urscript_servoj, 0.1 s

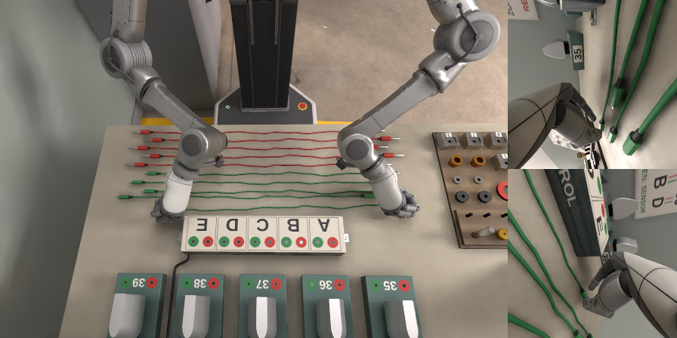R joints 27 25 -51 86 -17 -87 38, 647 -272 23, 1 -68 -74, 100 2 0, 8, tips 16 34 134, 17 68 136, 7 47 81, -11 43 71. L joints 40 43 -80 88 -3 -92 57, 629 381 23, -3 82 -57, -100 -3 0, 8, tips 16 -33 135, 17 -67 135, 7 -47 80, -11 -43 72. Torso joints 829. Base. Camera 888 8 844, -40 -4 -92, -1 100 -4
servoj([0.4799, 0.4399, -0.8871, 1.4926, -0.2969, -1.5174, 0.6676]) # right
rq_move(236) # right
set_thumb([0.016, 0.034, 0.134]) # right
set_index([0.017, 0.068, 0.136]) # right
set_middle([0.007, 0.047, 0.081]) # right
set_ring([-0.011, 0.043, 0.071]) # right
servoj([0.6942, 0.7567, -1.3903, 1.5340, -0.0571, -1.6061, 0.9959]) # left
rq_move(236) # left
set_thumb([0.016, -0.033, 0.135]) # left
set_index([0.017, -0.067, 0.135]) # left
set_middle([0.007, -0.047, 0.080]) # left
set_ring([-0.011, -0.043, 0.072]) # left
set_torso([0.829])
set_base([0.000, 0.000, 0.0000])

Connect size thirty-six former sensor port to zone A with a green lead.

servoj([0.4744, 0.4315, -0.8946, 1.4574, -0.3060, -1.4871, 0.6862]) # right
set_index([0.016, 0.068, 0.135]) # right
servoj([0.6845, 0.7411, -1.3965, 1.4974, -0.0679, -1.5809, 1.0095]) # left
set_index([0.016, -0.068, 0.136]) # left
set_base([0.000, 0.000, 0.0004])
